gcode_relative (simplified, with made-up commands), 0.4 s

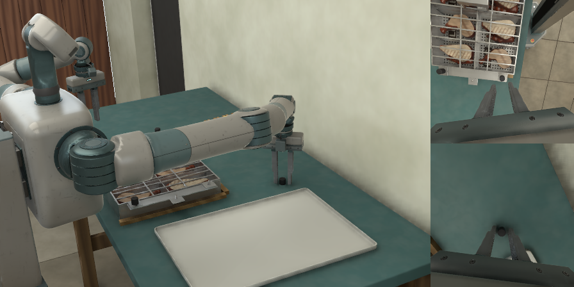R 765 -30 16, 0 0 -100, 68 -73 0, 35. L 330 532 169, 0 0 -100, -99 -14 1, 34. Base. Camera -307 -1420 929, 46 79 -40, 85 -53 -5

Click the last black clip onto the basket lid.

T1 G91 G1 X-0.2 Y0.5 Z0.9 A0.0 B0.0 C0.0 S0.0
